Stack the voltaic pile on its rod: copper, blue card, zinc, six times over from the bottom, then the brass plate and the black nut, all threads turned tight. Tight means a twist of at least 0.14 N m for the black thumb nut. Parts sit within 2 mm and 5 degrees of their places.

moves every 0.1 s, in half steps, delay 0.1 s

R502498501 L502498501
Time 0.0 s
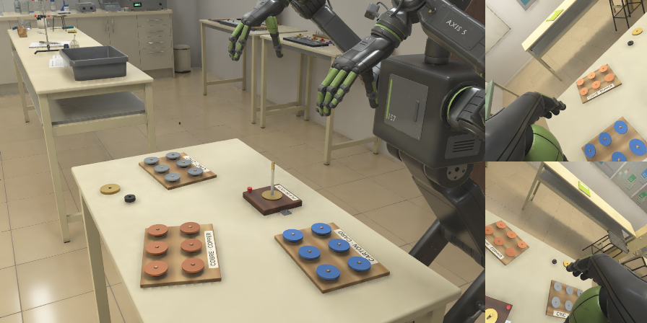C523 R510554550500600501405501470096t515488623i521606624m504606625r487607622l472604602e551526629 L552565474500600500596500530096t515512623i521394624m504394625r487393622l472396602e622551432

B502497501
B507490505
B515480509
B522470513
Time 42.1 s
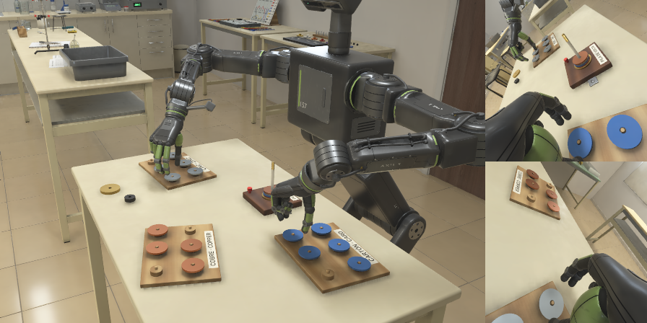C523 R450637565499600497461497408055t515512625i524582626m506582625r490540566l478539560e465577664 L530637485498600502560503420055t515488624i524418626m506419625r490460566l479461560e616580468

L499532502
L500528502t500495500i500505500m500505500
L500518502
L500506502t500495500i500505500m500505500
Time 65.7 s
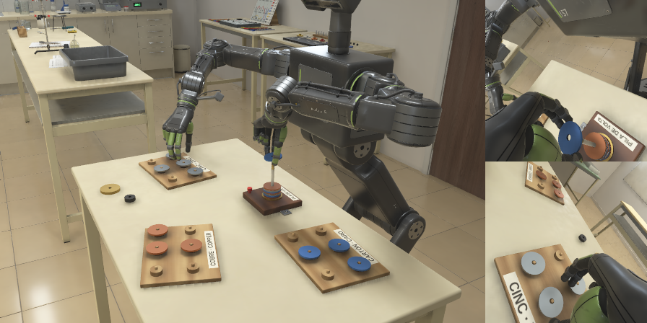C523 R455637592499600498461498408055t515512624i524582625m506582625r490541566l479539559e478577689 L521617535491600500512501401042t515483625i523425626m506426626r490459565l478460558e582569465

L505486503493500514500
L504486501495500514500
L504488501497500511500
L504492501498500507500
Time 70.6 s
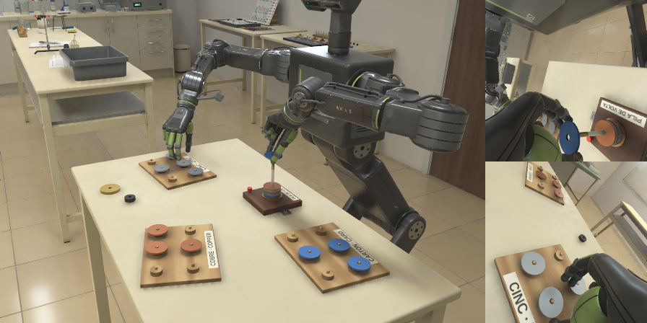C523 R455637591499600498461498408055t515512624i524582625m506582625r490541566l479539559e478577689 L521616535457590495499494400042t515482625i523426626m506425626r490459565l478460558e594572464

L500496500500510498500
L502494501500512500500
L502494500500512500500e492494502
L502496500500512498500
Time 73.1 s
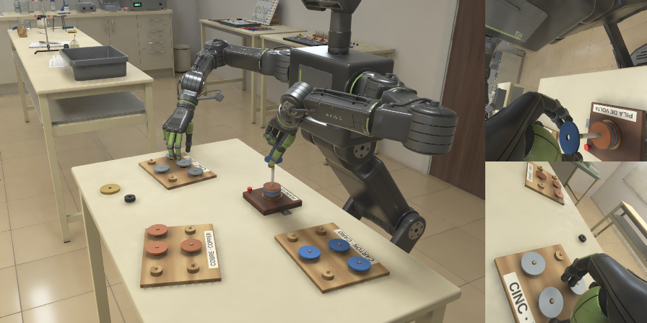C523 R455637591499600498461498408055t515512624i524582625m506582625r490541566l479539559e478577689 L521620536459591504478494403042t515482625i523426626m506425626r490459565l478460558e589573464

L502508501
L502506501
hold
hold
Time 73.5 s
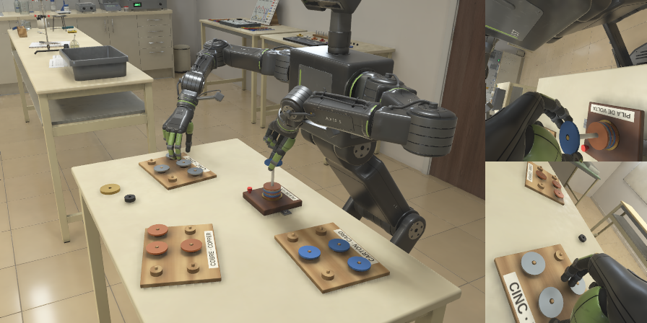C523 R455637592499600498461498408055t515512624i524582625m506582625r490541566l479539559e478577689 L521622536460591504478494403042t515482625i523426626m506425626r490459565l478460558e589574464

hold
R506512499 L500512500500500498500
R508526498 L500528500500500494500
R506532499 L500536500500500490500e482506500
R504528499t500505500i500495500m500495500 L498536500499500486500e470498503
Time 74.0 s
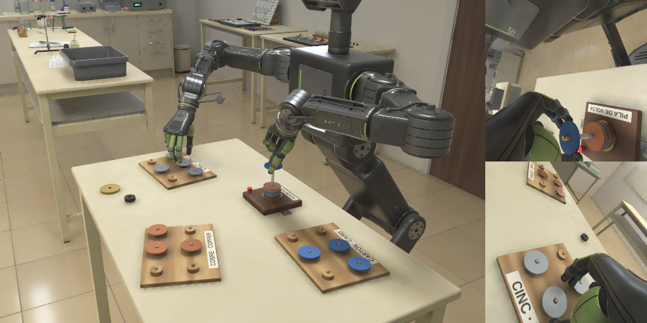C523 R456640591499600498461498408055t515512624i524582625m506582625r490541566l479539559e478578689 L521625536462592504478495403042t515482625i523426626m506425626r490459565l478460558e588575464

R504516501 L499534502499500486500t500498499e468504504
R502504501t500505500i500495500m500495500 L500528502499500488500t500504500i500495500m501495500r500501501l500500501
Rt500504500i500496500m500496500 L502516501498500492500t500509500i500491500m501491500
Rt500502500i500499500m500499500 L502508500
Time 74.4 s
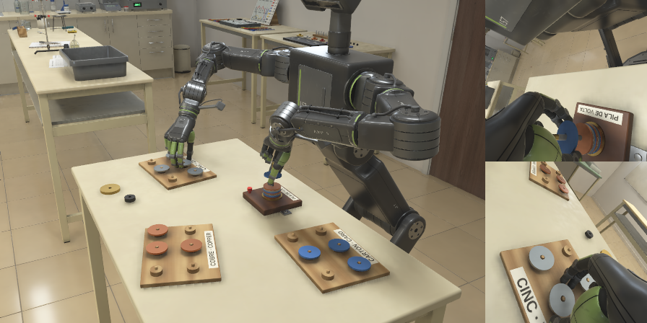C523 R456644591499600498461498408046t515516624i524577625m506577625r490541566l479539559e477579688 L521633536471596503477496403041t515481624i523425626m506425626r490459565l478460559e582576464

Rt500504500i500498500m500498500r500500498l500500498
Ri500498500r500500497
R502494500t500505499i500497499m500497499l500500497
R502488500i500496499m500497499r500500497 L502494501
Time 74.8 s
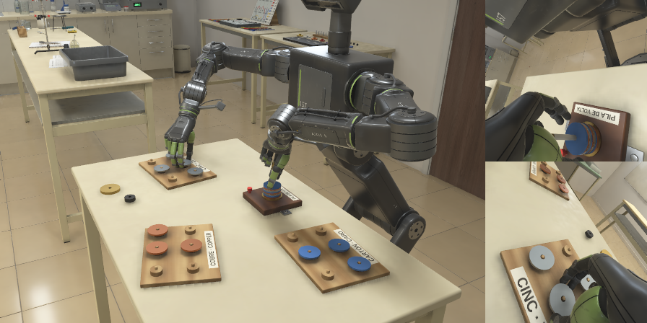C523 R456644591499600498461498408042t515518624i524575625m506575625r490541564l479539558e477579688 L521634536473596502477496403057t515490625i523417626m507417626r490460566l478460559e581576464

R504474499m500497499r500500497l500501498 L502474501
R509460494t500505500 L502448500
R528452479i499498500r500501498l500501499 L501422498
R550454461t501505500 L497408495500496500500t500498500m500501500
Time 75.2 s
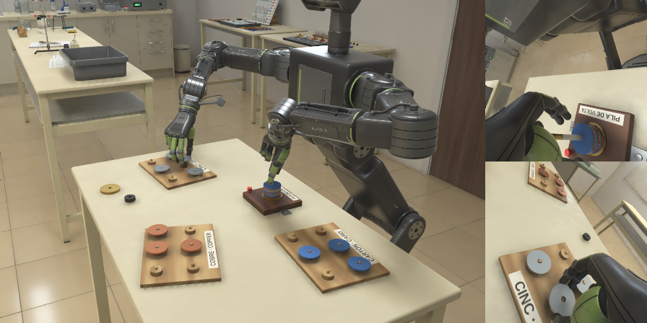C523 R457639591499600498461498408041t515518624i524574625m506574625r490541561l478540555e477578688 L521629536473596503477496403058t515490625i523417626m507417626r490460566l478460559e582575464

R566456442e470480454 L481426480503486497500t500494499i500502499m500503499r500499499l501500499e503468503
R578460433e462476437 L465458465505476495500t500499500i500499500m500501500r499500500l501501500
R580462431e460474423 L452484454505470495500i500501500
R582462430 L446500449505466497500r500500501
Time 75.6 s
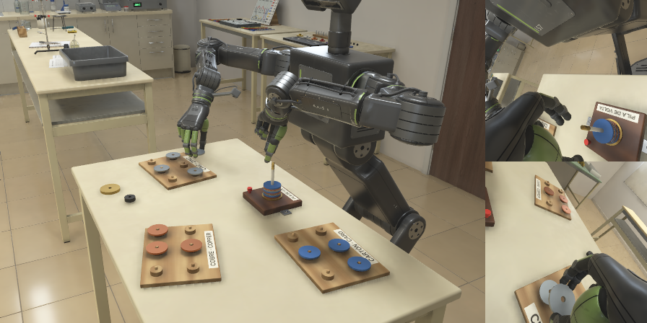C523 R470630580499600498461498408041t515518625i523574625m506574625r490541560l478540555e471574679 L517614532474597502487498401053t515486624i523418625m507419625r490460565l479461559e583569465

R584460432498500499500 L445508452505464497500i500501500
R585462434 L445512452503464495500
R583460434t500504499m500498500e482464387 L445516454503464495500
R584462432e491456381 L445518454505464495500
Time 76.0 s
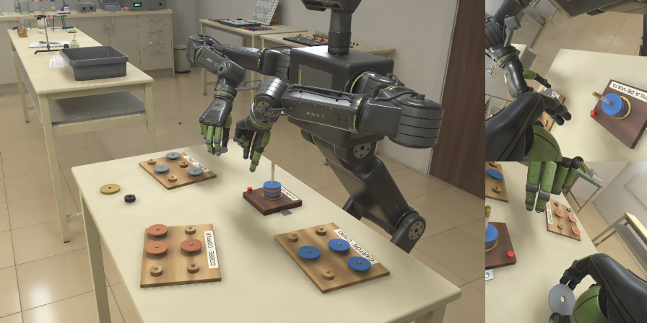C523 R488622565499600498461497408041t515518625i523574625m506574625r490541560l478540555e464568658 L504615520478598499514502401055t515488625i523418626m507418626r490460566l479461559e582570465

R584466432 L447520453505464497500
R584468432t499505500 L447520451505464497500
R585476434 L447520453505464495500e478502503
R581482437 L445520454503464495500e474500504
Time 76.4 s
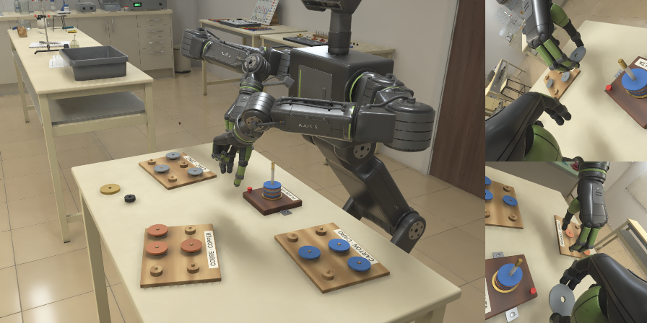C523 R506615550499600498461497408041t515518624i523574625m506574625r490541560l478540555e464560631 L492620509482598498540505409055t515488625i523418626m507418626r490460566l479461559e578572465

R566488449t500505499 L444520456503464497500e470502505
R549494465t501503499i500498500 L444522456505464497500e473500507
R525496484r500500501 L444520456505464495500e465504509
Rt501502500l501500501 L446518456503464495500e463508509
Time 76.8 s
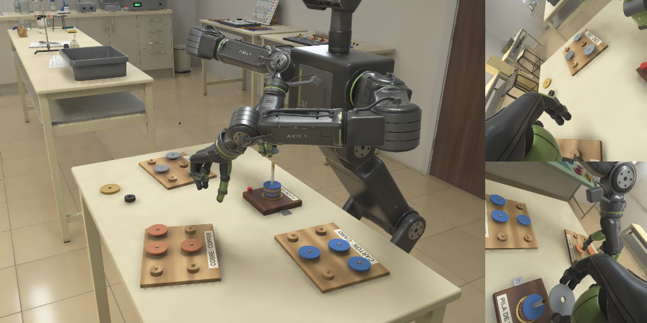C523 R520613538499600498461498408041t515519624i523574625m506574625r490541560l478540555e471556611 L480626497487599497564506423055t515488625i523418626m507418626r490460566l479461559e572572466

Rt500505500 L446518456503464495500e466502511
L446522456505464495500e464506513
Rt500506499i500498500m500497499l500500499 L445520454505464497500e458508514
Rt500504499m500498500 L447520453505464497500e457508517
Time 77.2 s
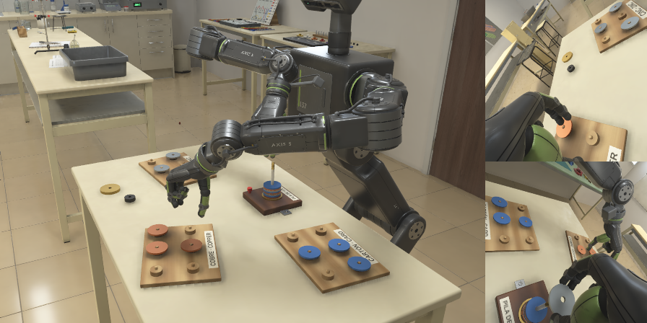C523 R521613537499600498461497408041t515518625i524574625m506574625r490541561l479540556e472556610 L468630487493600498583505444055t515488625i523418626m507418626r490460566l479461559e564573469

R502498501 L447520453503464495500
Rt500503500l500500501 L448522457503466495500
Ri500499500r499499501 L456516465503472497500
Rt500502500l500499502 L471510476501482498500
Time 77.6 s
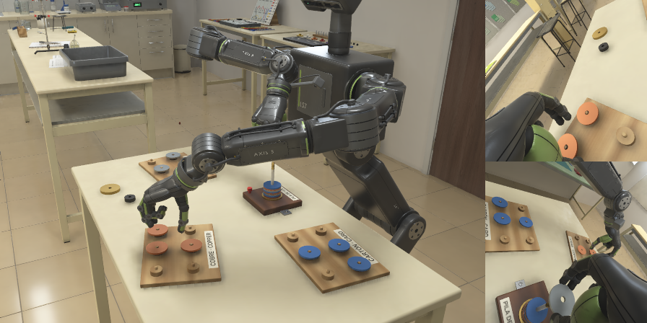C523 R521613537499600498461497408041t515518624i524574626m506574626r490541561l479540555e472556610 L457635476496600500595503468055t515488625i523418626m507418626r490460566l479461559e554575473

Rr500499502 L487502491500490498500
Rm500499500 L498498500
Rl501500501
Rt500502500r500500501
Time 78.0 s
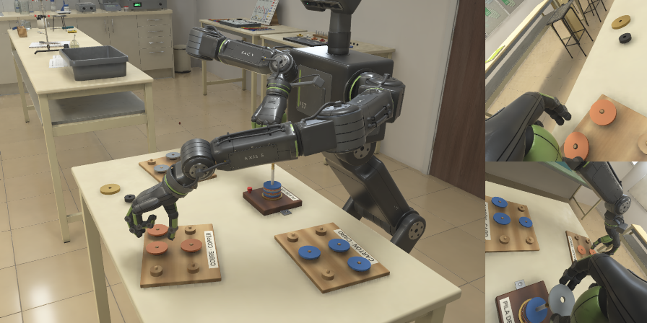C523 R521613537499600498461497408042t515518625i524574626m506574626r490540563l478539557e472556610 L453637472498600501597502477055t515488625i523418626m507418626r490460566l479461559e549576475

Rm500499499l500500501
Rr500500501l500500501
hold
L499496504
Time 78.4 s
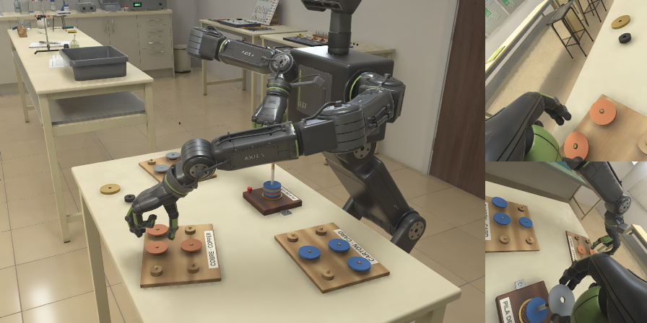C523 R521613537499600498461497408042t515518625i524574626m506574625r490540564l479539558e472556610 L453637472498600501597502477055t515488625i523418626m507418626r490460566l479461559e550576475

hold
Rt500503500
hold
hold
R502512501
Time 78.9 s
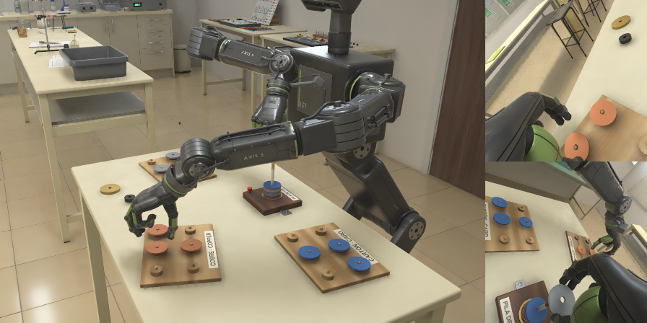C523 R521613537499600498461497408042t515518625i524574626m506574625r490540564l479539558e472556610 L452637472498600501597502477055t515488625i523418626m507418626r490460566l479461559e549576475

R504526501t500502499
R504528501
R503524503
R500516502t501504500m500498500
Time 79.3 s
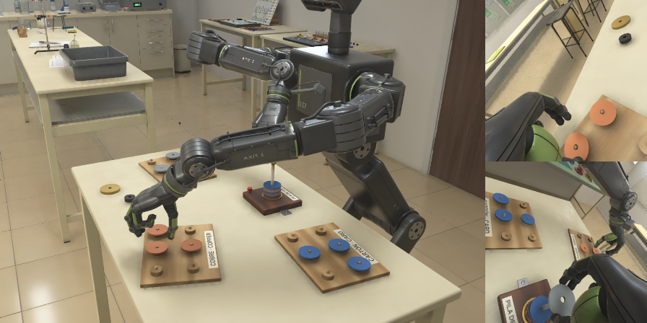C523 R522618537499600498461497408042t515518624i524574626m506574625r490540564l479539558e471559608 L452637472498600501597502477055t515488625i523418626m507418626r490460566l479461559e549576475

R498510500t501506500i499497500m500497500r500500499l500500499
R499506502i499497499r500501498l500501498
Rr500500497
Rt500504499i500498499m500498499r500501498
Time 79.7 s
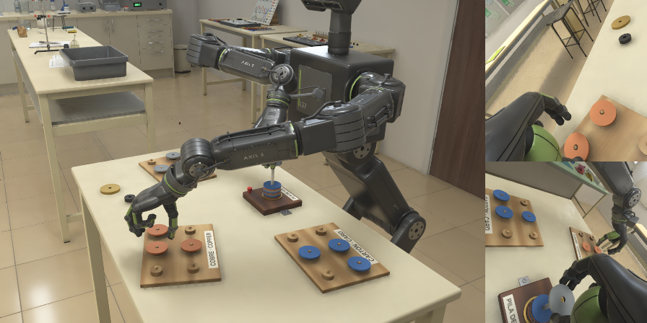C523 R521621537499600498461498408041t516518625i523574625m506574626r490541563l478540557e471561608 L452637472498600501597502477055t515488625i523418626m507418626r490460566l479461559e549576475

Rt499503499i500499500m500499499r500500499
Rr500500501
Rm500499500
R501500504t500507500i500498500m500498500 L502500501
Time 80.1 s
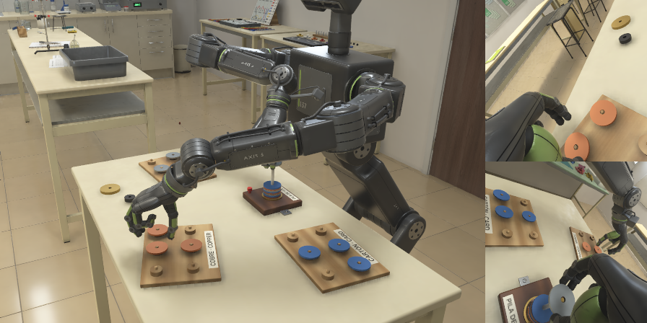C523 R521621537499600498461497408041t515518624i524574625m506574625r490541562l478540556e471561608 L452637472498600501597502477055t515488625i523418626m507418626r490460566l479461559e549576475

R501514504i500497500r500500499l501500499 L507512494
R500530502t500506499m500497499r500501498 L509524485
R500546502t500504499e498524492 L505530488
R500554502i499498499m500498499e500528490 L501530498t500495500i500505500m500505500
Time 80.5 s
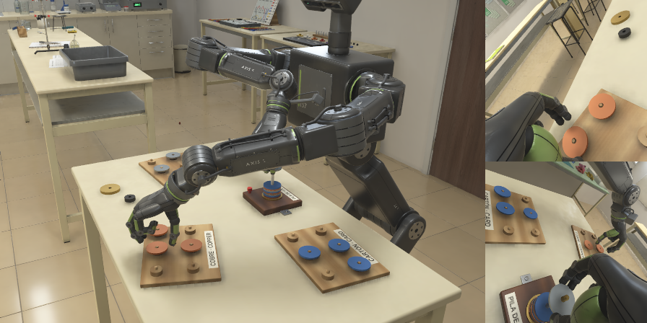C523 R521625537499600498461497408040t515518625i524574626m506574625r490541561l479540555e471563607 L454641470498600501597502477055t515488625i523418626m507418626r490460566l479461559e550578475

R501550504m500499500r500500501 L501518504
R501538504t500500501i500501500m500501500l500500501 L501506504i500505500m500506500
R501522504t500498501i500503501m500503501r499500502 Lt500496500i500504500m500504500
R501510504t500494500i500507500m500507500r499500502l500499502 Li500502499m500502499
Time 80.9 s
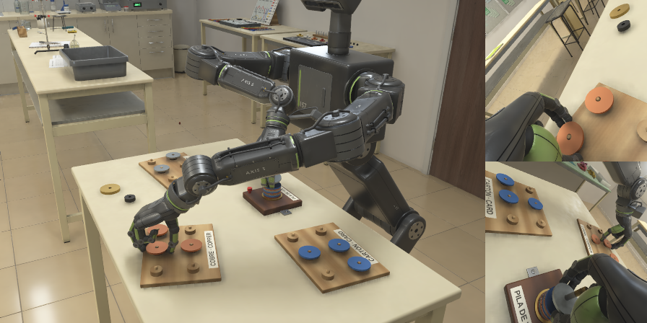C523 R521635537499600498461497408036t515522624i523573625m506573625r490541562l479540556e470569605 L453645470498600501597502477045t515484625i523424626m507424626r490460566l479461559e549581475

Rt500491500i500508500m500509500l500499503 Lt500495499i500503499m500503499r500500497l500499498
R500500502t500490500r500500502 Lt500495499i500504499l500500497
R501480504t500490500r500500502 L502492501m500503500r500500497
R500448502t500496500l500500501 L502484501i500503500r500500497l500500498
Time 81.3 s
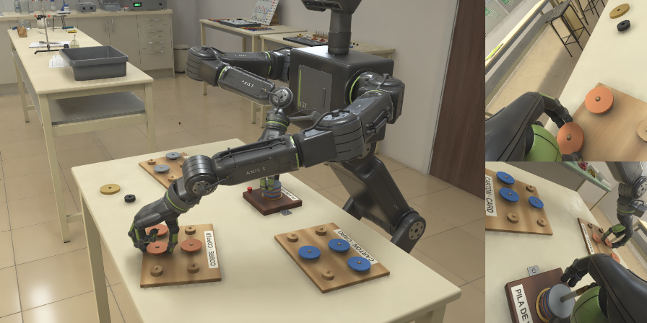C523 R521635537499600498461498408053t515513624i524581625m506582625r490541564l479539559e470570605 L453645470498600501597502477041t515482624i524426625m507425625r490460564l479461557e549581475

R501420504t500499500i500501500r500499501 L503472503l500499498
R498404507t500501500r500499501e502438524 L506462509500502502500r500499498e505478497
R476416518 L522456523500512502500l500499499
R448442531 L541454539500520500500
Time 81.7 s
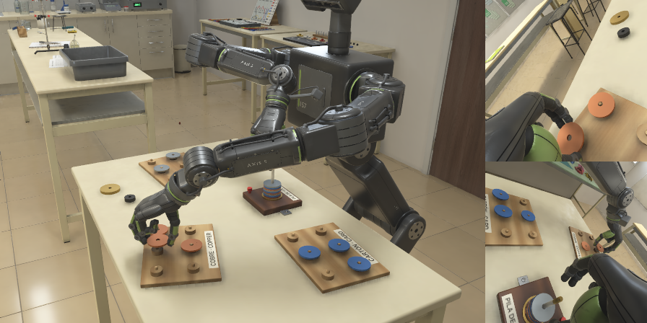C523 R520618537499600497461497408056t515511624i524582625m506582625r490540566l478539559e471560608 L454639471497600501597503476041t515482624i524426625m507425626r490459561l478460555e550578475

R425478545 L555460554500528500500
R412502553 L561464563498534500500
R406518554 L566468566498536500500e549484482
R406524554e485528607 L570468565500536500500e544484485
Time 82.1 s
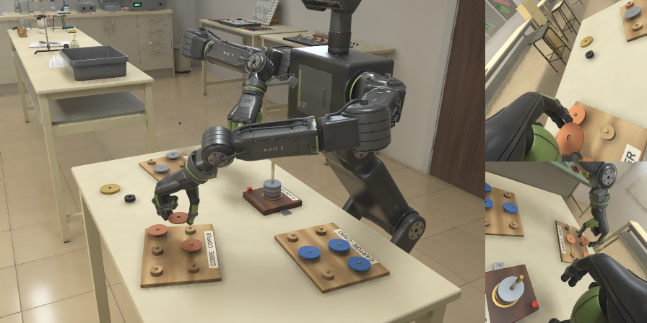C523 R503615547499600497461497408056t515511624i524582625m506582625r490540566l478539559e465559628 L466631483497600501589503455041t515482624i524426625m507425626r490459561l478460555e560574470

R410528553 L570468565501536498500
R410528553 L570468565500536500500
R410532553 L568470566500534500500
R410532553 L568470566500534498500e528488495
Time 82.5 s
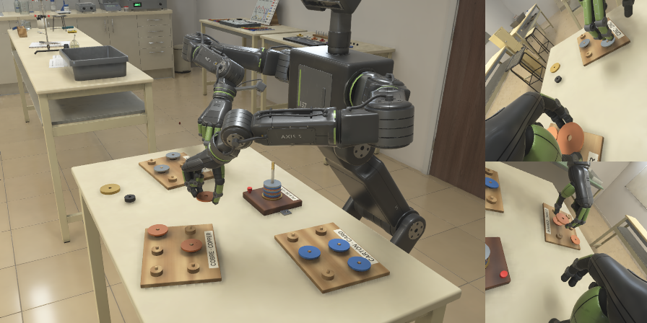C523 R483621558499600497461497408056t515511624i524582625m506582625r490540566l478539559e463566650 L481625497497600501574503433041t515482624i524426625m507425626r490459561l478460555e570571467

R412530551e515522570 L568470566500536498500
R412530551e517516560 L568470566501536498500
R412530551500500502500e517516551 L568470566502536500500
R412532553e516516541 L570472565502536500500
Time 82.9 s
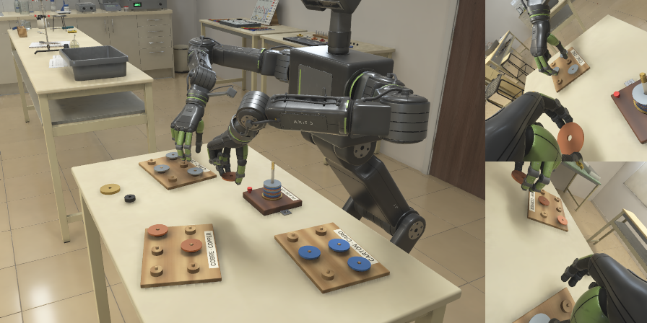C523 R463629568500600497461497408056t515511624i524582625m506582625r490540566l478539559e466572667 L495619511498600502554503416041t515482624i524426625m507425626r490459561l478460555e577568466

R412530553 L570474565500536500500
R416528550 L570478565500534498500
R433522539 L568484566500534498500
R453514528 L565488564500534500500
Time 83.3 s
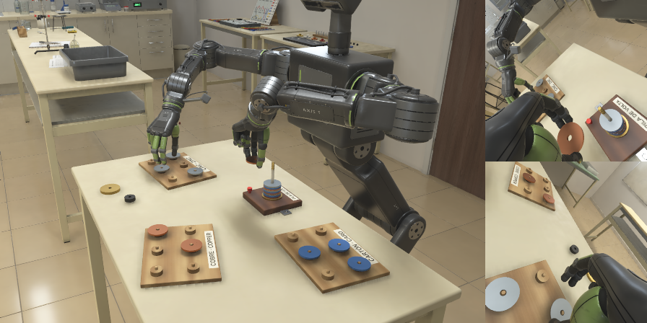C523 R444635579499600497461497408056t515511624i524582625m506582625r490540566l478539559e470575676 L510614525499600502530502405041t515482624i524426625m507425626r490459561l478460555e580568465

R477506514 L554492551502528500500t501495500r499499499e494494501
L540496535501518498500
R502498500 L521498518500508498500
L508498506
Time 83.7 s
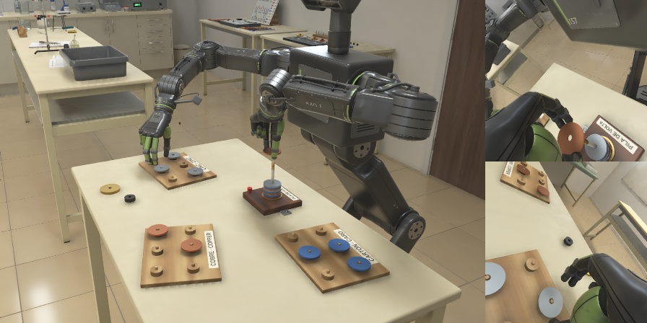C523 R439637581499600497461497408056t515511624i524582625m506582625r490540566l478539559e470577677 L520613536500600502512502401041t515482625i524426625m507425626r490458560l478460555e579567465

L502498501502500500500t501496499
Lt501497499i500502500r500501501
Lt500498499i500501500l501500501
Lt500496500i500502500
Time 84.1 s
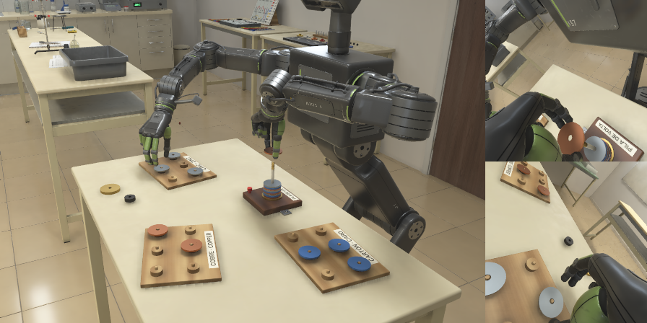C523 R439637581499600497461497408056t515511624i524582625m506582625r490540566l478539559e470577677 L520613536500600503512503401042t516482624i524426625m507426625r490459560l478460555e579567465

L502498500t500495500
R502496500 L501498498t500494499i499503499m500503499
R504496499 Lt500494499r500499499l500500499
L504498499t500495499
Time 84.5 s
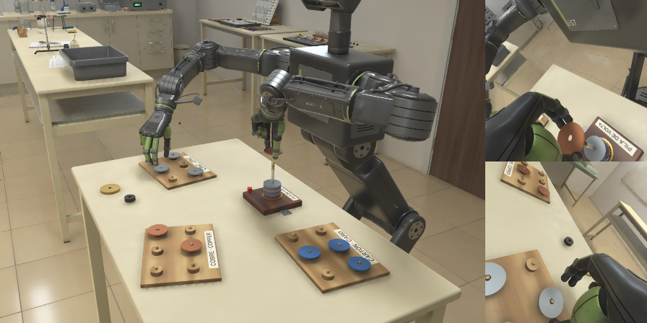C523 R439637581499600497461497408056t515511624i524582625m506582625r490540566l478539559e470577677 L520613535500600503512503401041t516482624i523426625m507426625r490459561l479460555e579567465

R502498500 Li500503500
hold
Lt500494499
L502506501
